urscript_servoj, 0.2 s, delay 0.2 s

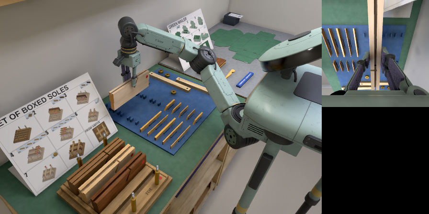R joints 31 118 -71 73 -66 114 -38, 733 107 212, 0 1 -100, 100 1 0, 26. Torso joints 597. Base. Camera 92 779 831, 44 -63 -64, -80 -59 3
servoj([0.5382, 2.0661, -1.2392, 1.2806, -1.1490, 1.9855, -0.6582])
rq_move(200)
set_torso([0.597])
set_base([0.000, 0.000, 0.0000])

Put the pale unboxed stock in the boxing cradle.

servoj([0.5301, 2.1122, -1.1601, 1.4892, -1.0142, 1.9449, -0.3887])
rq_move(223)
set_base([0.000, 0.000, 0.0001])
